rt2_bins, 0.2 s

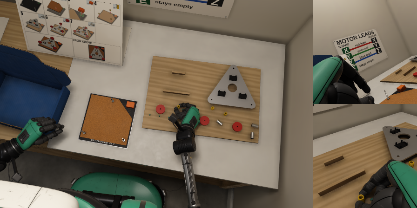R 478 -285 26, 50 48 -72, 69 -72 0, 0, tips 15 35 124, 16 56 126, 6 44 67, -9 40 59, -21 40 54. L 314 130 133, 43 -63 -64, -60 34 -73, 0, tips 15 -36 125, 16 -57 125, 6 -44 74, -10 -40 66, -22 -39 60. Base. Camera 124 -239 1146, 30 4 -95, 12 -99 0

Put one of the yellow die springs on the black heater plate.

0 126 134 146 128 128 133 255 128 128 128 128 128 128 128 128 127 128 129 127 128 129 127 128 128 128 128 128 128 255 128 128 128 128 128 128 128 128 128 128 128 128 128 128 128 128 128 128
